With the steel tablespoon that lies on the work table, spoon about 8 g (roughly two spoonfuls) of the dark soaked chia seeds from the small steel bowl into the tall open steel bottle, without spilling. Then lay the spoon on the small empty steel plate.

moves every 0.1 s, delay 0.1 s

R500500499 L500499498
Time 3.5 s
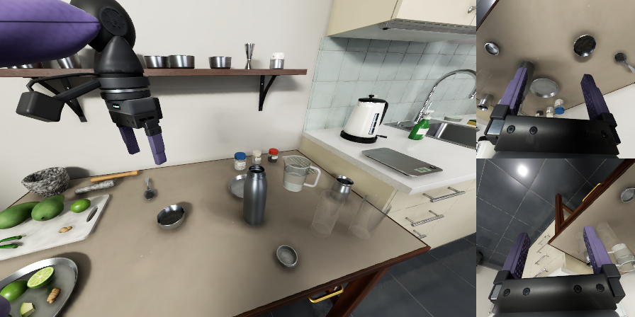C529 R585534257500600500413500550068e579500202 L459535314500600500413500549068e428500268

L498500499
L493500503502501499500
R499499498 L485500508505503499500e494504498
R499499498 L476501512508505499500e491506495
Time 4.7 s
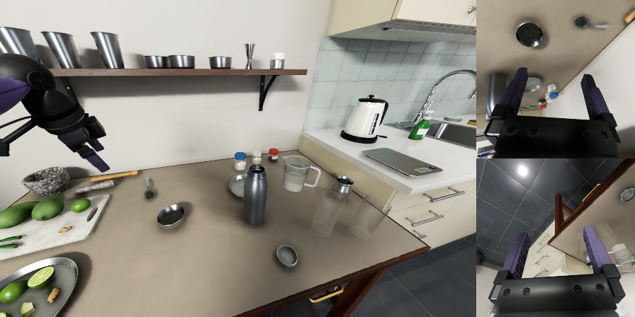C529 R585534257500600500413500550068e579500203 L416548335496593537444467576068e413519264

L468534527505530527500e497532516
L479530530503532530500e501531517
L488523532501534533500e505526521
L496513533501534534500e507518522
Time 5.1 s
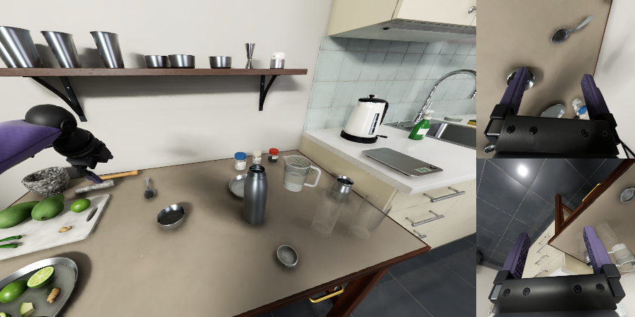C529 R585533257500600500413500550068e579500202 L404563348480585548503452587068e411534269

L501505532500532535500e509513521
L505496531500530535500e511509521
L508489529500526533500
L508485524500522530500
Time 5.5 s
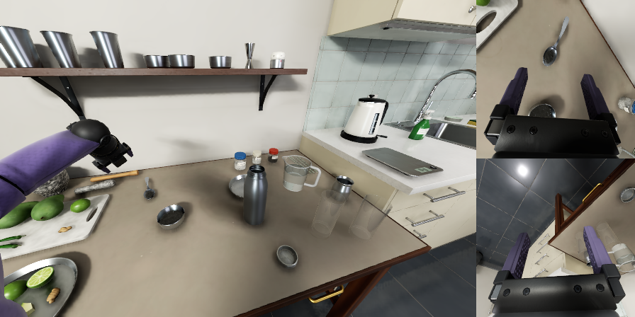C529 R585533257500600500413500550068e579499202 L404564363465572560564471571068e414539278

L507485518500517525500
L506486513500512520500e507500511
L504490508500507513500e505499508
L502495503500504506500e503500505
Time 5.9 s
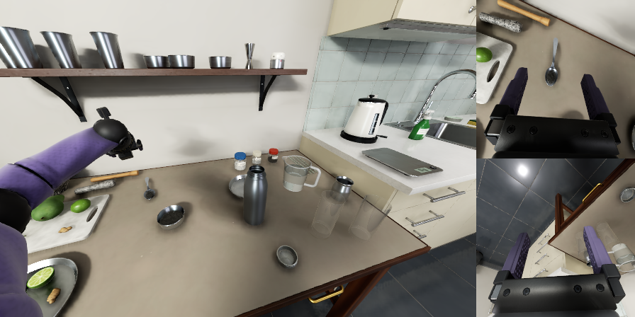C529 R585534257500600500413500550068e579500202 L407559371457559569584498554068e418541283

Le501501503
L501498498501500500500
hold
L500499498
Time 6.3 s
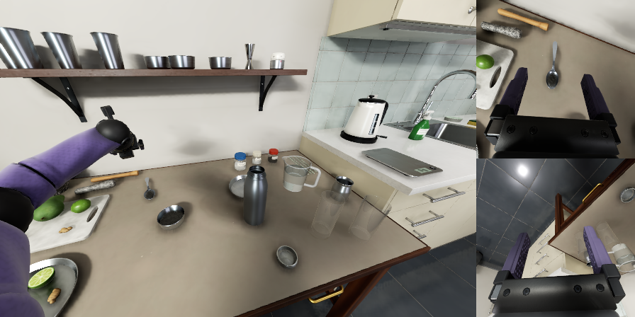C529 R585534257500600500413500550068e579500202 L407559372457557570585500552068e418541283

L500505501
L501514506
L502521508
L502523505500499499500
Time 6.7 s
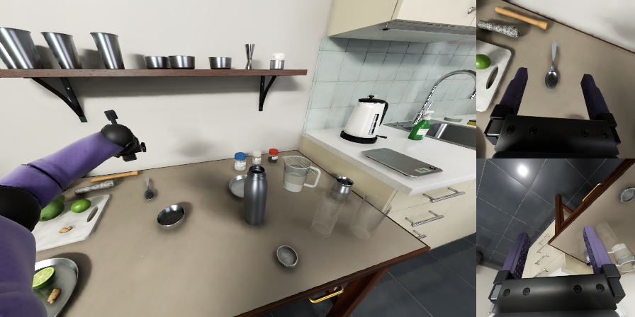C529 R585534257500600500413500550068e579500202 L407563374457557570585500552068e419542285

L501517501
hold
hold
hold
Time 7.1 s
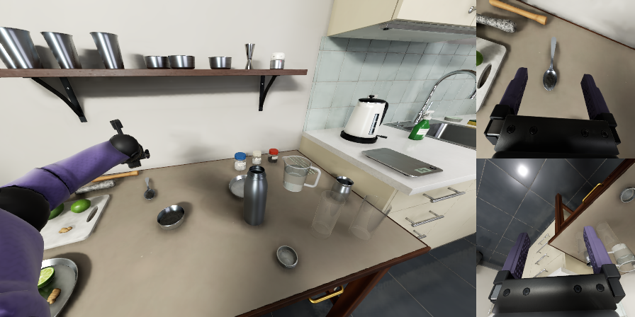C529 R585534257500600500413500550068e579500202 L408569375457558569585500553068e421543286

hold
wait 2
L501498497
hold
hold
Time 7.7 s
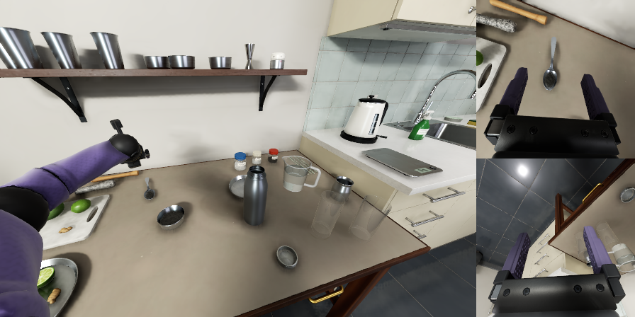C529 R585534257500600500413500550068e579500202 L408569375457558569585500553068e420543286

hold
R500502499 L501501499
R500508499e501508504 L501507499e502510503
R501515498e502517504 L501514498e502519502
R501521498e502521503 L500520498e501523502
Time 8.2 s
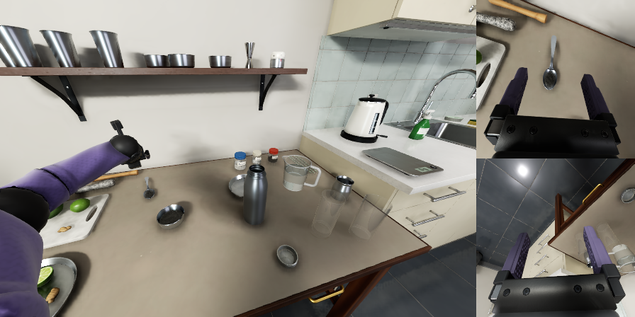C529 R585535257500600500413500550068e579499202 L408570375457558569585500553068e420542286

R501526499e503523503 L500525498e501524502
R500526499e504524503 L501525498e502524503
R500521498e503522504 L501521499e502523503
R500519498e502520504 L500518498e502522503
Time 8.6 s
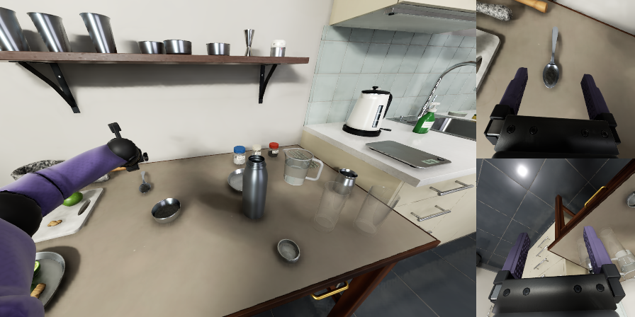C529 R584536255500600500413500550068e579500200 L407571373457558569585500553068e419543284

R500518498e502520504 L500517498500500501500e501520502
R500519498e502520504 L500518498e501520503
R500520498e502520504 L501518498e501521502
R500519498e502520504 L500518498e501520502
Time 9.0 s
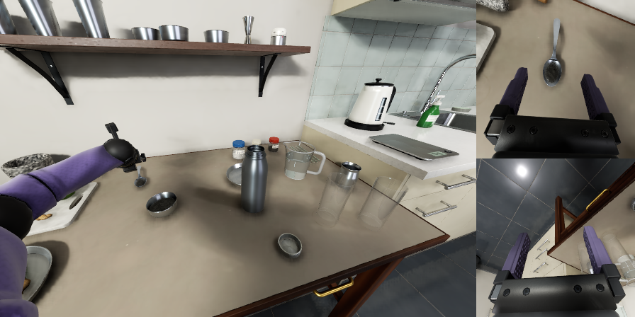C529 R583536253500600500413500550068e579501198 L406571371456557569585500553068e417543282

R500518498e502521504 L500517498e501520502
R500514498e501520504 L500513498e501520502
R500508497e500513504 L500507498e501514502
R500502497 Le501506501
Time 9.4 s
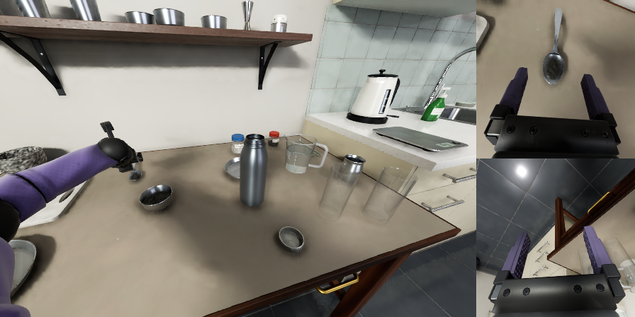C529 R581534251500600500413500550068e579500196 L404569369456558569585501553068e416541280

L500499498501500499500
hold
hold
hold
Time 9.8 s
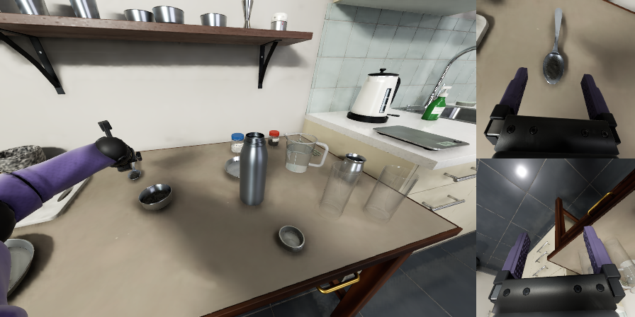C529 R581533251500600500413500550068e579501196 L404569369457557570585499553068e416541280

L497506504
L494513510500501501500
R500500499 L492518514
L491520515e519524519
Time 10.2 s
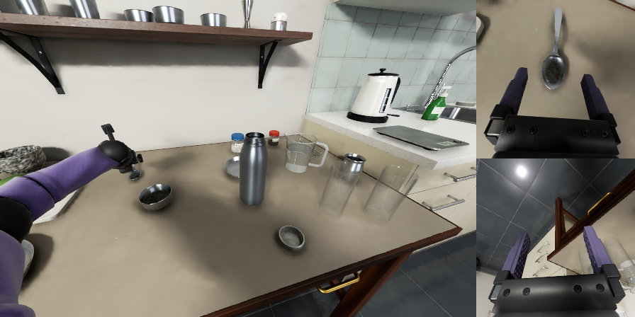C529 R581533251500600500413500550068e579501196 L402573372457557570585500552068e418544282

L492521513500500500500e521522518
L493522510500500500496
L496517505
L499516501500500501495
